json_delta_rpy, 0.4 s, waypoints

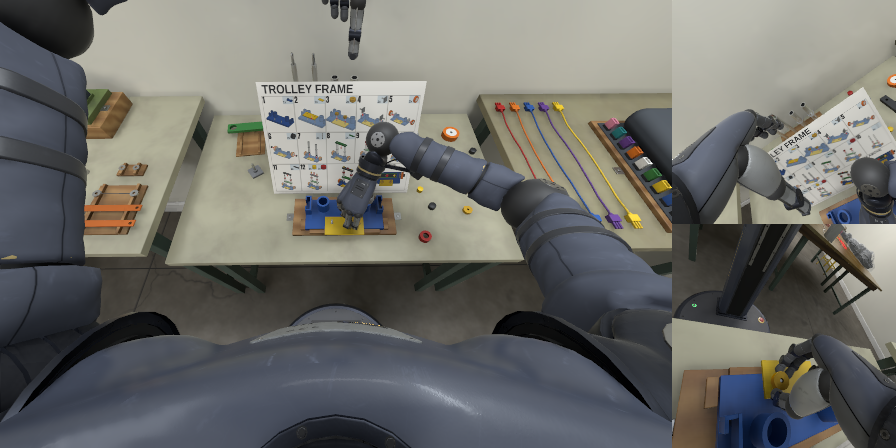R 417 -59 45, 0 1 -100, -85 53 1, 20, tips 15 30 123, 23 65 125, 6 65 124, -10 40 64, -22 39 58. L 557 -26 424, 0 0 -100, -100 0 0, 96, tips 15 12 123, 21 -106 124, 4 -106 125, -13 -107 122, -28 -104 102. Base. Head 0 63. Camera 114 0 613, 45 0 -89, 0 -100 0

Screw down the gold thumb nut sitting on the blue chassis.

{"right": {"position": {"x": -0.8, "y": -0.3, "z": -0.6}, "rotation": {"roll": -0.4, "pitch": -0.5, "yaw": -45.8}, "grip": 0.03, "thumb": {"thumb_x": 3.5, "thumb_y": 22.8, "thumb_z": -8.2}, "index": {"index_x": -1.7, "index_y": -12.6, "index_z": -4.0}, "middle": {"middle_x": -0.5, "middle_y": -10.5, "middle_z": -4.0}, "ring": {"ring_x": -0.1, "ring_y": -0.1, "ring_z": -4.3}, "little": {"little_x": 1.5, "little_y": 0.0, "little_z": -3.8}}, "left": {"position": {"x": 0.0, "y": -0.6, "z": 0.9}}, "base": {"forward": -0.1, "left": 0.0, "turn_left": 0.0}}
